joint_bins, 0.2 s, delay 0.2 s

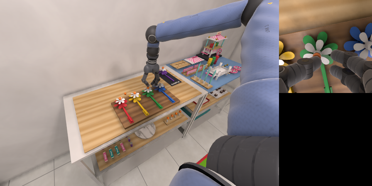R joints 124 54 -133 107 -71 14 -121, 717 -447 125, 0 0 -100, -21 -98 0, 15, tips 0 -19 175, 15 18 178, -15 19 178. Torso joints 632. Base. Head -28 41. Camera 129 -46 659, 66 -35 -66, -47 -89 0

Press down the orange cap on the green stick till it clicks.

127 128 128 128 129 127 128 28 128 127 129 128 128 128 128 128 128 128 128 128 128 128 128
